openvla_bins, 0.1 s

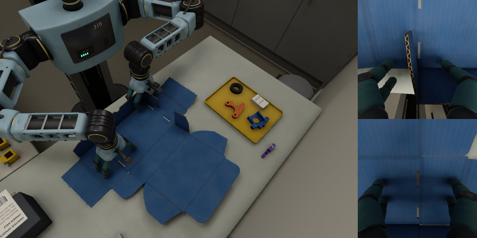R -211 132 752, -5 51 86, -62 66 -43, 112, tips 18 -66 131, 19 66 131, -19 66 131, -19 -66 131. L -137 -83 868, -7 51 86, -63 65 -43, 81, tips 19 49 131, 19 -48 131, -19 -48 131, -19 48 131. Base. Camera 739, 6 -51 -86

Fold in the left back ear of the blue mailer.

128 128 128 128 128 128 229 128 128 128 128 128 128 128 128 128 128 128 128 128 129 130 128 128 128 184 128 128 128 128 128 128 128 128 128 128 128 128 128 128 128
